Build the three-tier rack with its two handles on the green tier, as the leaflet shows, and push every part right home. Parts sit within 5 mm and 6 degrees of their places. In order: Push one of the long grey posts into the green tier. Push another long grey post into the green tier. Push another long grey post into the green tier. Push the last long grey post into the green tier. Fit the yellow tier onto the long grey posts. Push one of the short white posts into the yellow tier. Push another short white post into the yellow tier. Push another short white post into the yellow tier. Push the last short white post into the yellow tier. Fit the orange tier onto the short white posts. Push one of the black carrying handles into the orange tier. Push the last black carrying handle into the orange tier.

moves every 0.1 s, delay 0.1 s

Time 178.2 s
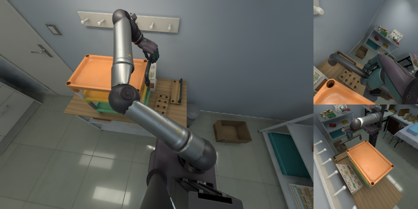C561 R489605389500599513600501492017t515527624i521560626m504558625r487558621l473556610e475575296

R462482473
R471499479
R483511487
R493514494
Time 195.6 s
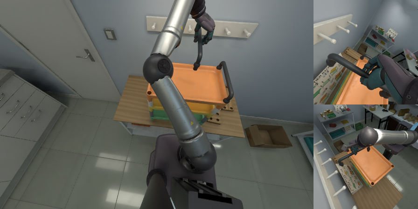C561 R560587400501599512599500485017t515529624i521561625m505561625r487561622l473558609e501565317

hold
hold
hold
R489501494
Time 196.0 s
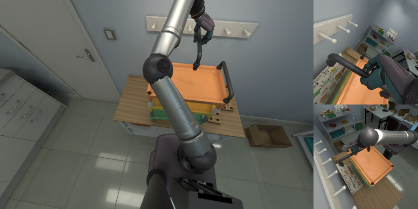C561 R560587400502599512599500486017t515529624i521561625m505561625r488561621l473558609e502565317

R475503489
R458506483500499500500
R447508479
R440509477500498500500
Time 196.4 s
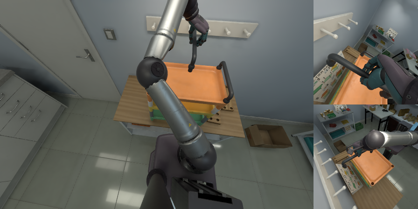C561 R549588397502599512599500486017t515529624i521561625m505561625r488561621l473558609e494565311

R437510476501497501500e465505466
R436510475
R435510475500497501500
R435510475500497501500
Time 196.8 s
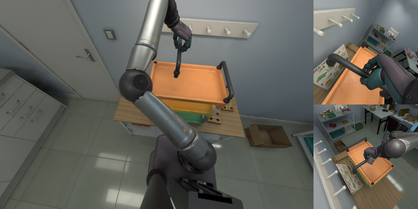C561 R527592389501599513599501489017t515529624i521561625m505561625r488561621l473558609e483566299

R435510475500497501500
R436510475500497500500
R440511477500498500500
R451516481e482513480
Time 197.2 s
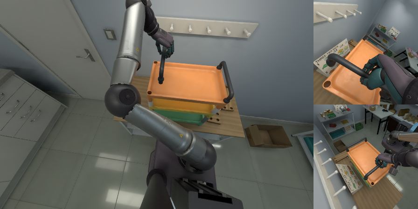C561 R506595382500599513600501493017t515529624i521561625m505561625r488561621l473558609e476568289

R464520486500499501500e484515485
R479523491e488513490
R490521494
R497514497
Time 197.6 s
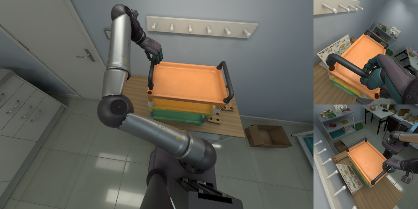C561 R496603378499599513600501493017t515529624i521561625m505561625r488561621l473558609e472572284

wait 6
R502499498
hold
hold
hold
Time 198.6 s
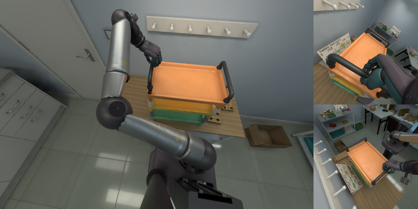C561 R496605378499599513600502493017t515529624i521561625m505561625r488561621l473558609e471573284

Rt500511498r500499500
Ri500495499
hold
hold
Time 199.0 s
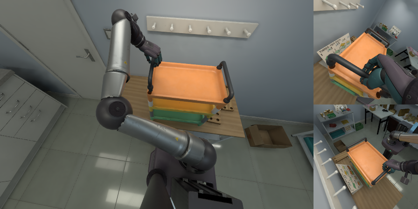C561 R496605378499599513600502493018t515529625i521562626m505561625r488561622l473558609e471573284

Ri500494498
hold
hold
hold
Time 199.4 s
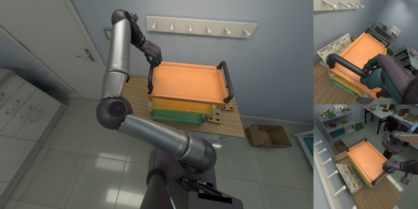C561 R496605378499599513600502493018t515529625i521561625m505561625r488561622l473558609e471573284

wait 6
R501501498500501500500
R501503498500502501500
R500505498500503502500
R500505498500503502500
hold
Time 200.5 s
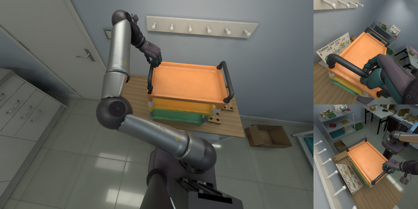C561 R496606378498599513600503491018t515529625i521561625m505561625r488561622l473558609e471573284

R501502498
R501504498
R501508498
R501511498
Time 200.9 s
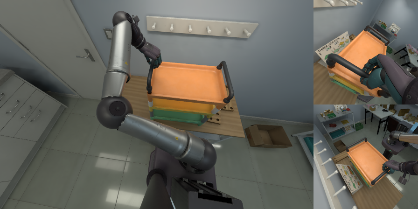C561 R495607378498599513599503490018t515529625i521561625m505561625r488561622l473558609e471574284

R501511498
R501510499
R501510499
R501512499
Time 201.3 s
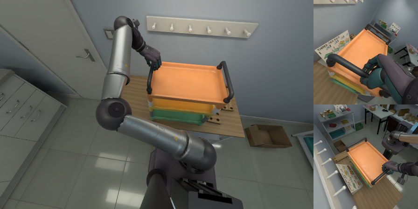C561 R495611378498599513599503490018t515529625i521561625m505561625r488561622l473558609e470575284

R502513498
R502514498
R501513498
hold
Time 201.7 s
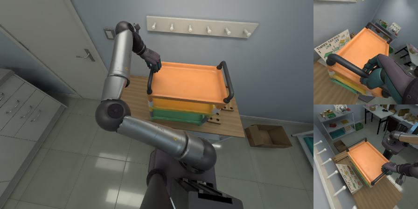C561 R495616378498599513599503490018t515529625i521561625m505561625r488561622l473558609e469577283

R501504499
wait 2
Rt500506499i500497499m500498499
R501501499t501500500i500501500m500500501r500501500
R501500499t500498500i500502500m500502500r500502500l500502500
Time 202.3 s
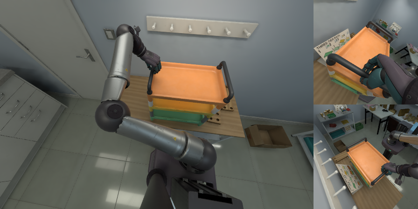C561 R495617378498599513599503490018t515528625i521561625m505560625r488561622l473558609e469577283

Rt500496500i500504500m500505500r500505500l500503500
Rt500490500i500511500m500511500r500511500l500515500
R501498498t500480499i500522500m500519500r500517500l500522501
Rt500472499i500531500m500524501r500525501l499529499
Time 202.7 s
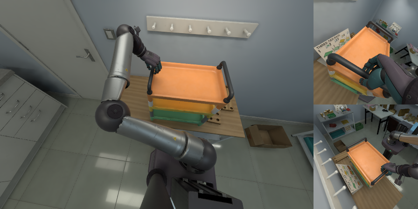C561 R495617378498599513599503490032t515522625i521569625m505568625r488569622l473567610e469577283

R501496498t500476499i500526500m500527500r500526500l498526496
R501486498l500517495
R501474498m500511499r500511499l501509496
R502461498e508488505
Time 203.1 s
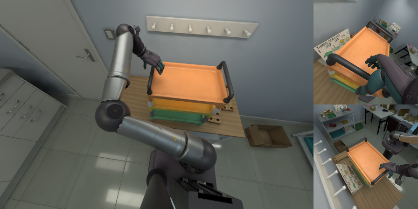C561 R495615378498599513599503490088t515495624i521599626m504597626r488596622l472597606e469575283

R503454495e509486504
R506454485
R510459472
R515472457
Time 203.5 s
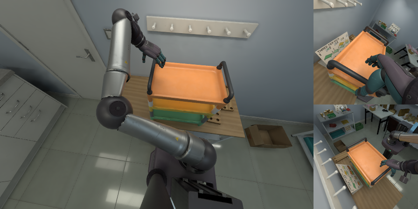C561 R496601376498599513599503490090t515494624i521599626m504599625r488600622l473599605e472570281

R519484447
R521494444
R520498447e499494449
R516500457
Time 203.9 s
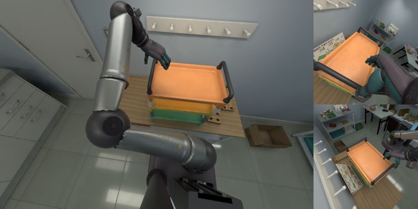C561 R502596360498599513599504490090t515494624i521599626m504599625r488600622l473599605e472565265

R511500469
R507500483
R504500492
hold
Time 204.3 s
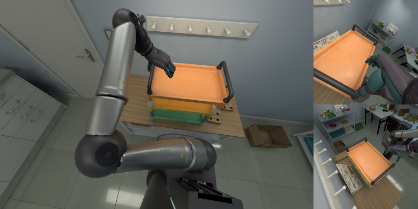C561 R505596350498599513599504490090t515494624i521599626m504599625r488600622l473599605e472565257

hold
hold
hold
hold
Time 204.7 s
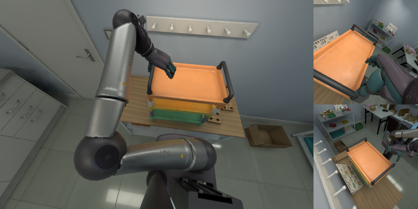C561 R505596350498599513599503490090t515494624i521599626m504599625r488600622l473599605e472565257

R501500500
hold
hold
hold
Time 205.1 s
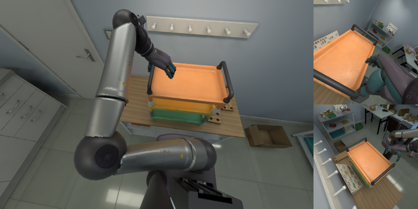C561 R505596350498599513599503490090t515494624i521599626m504599625r488600622l473599605e472565257

done
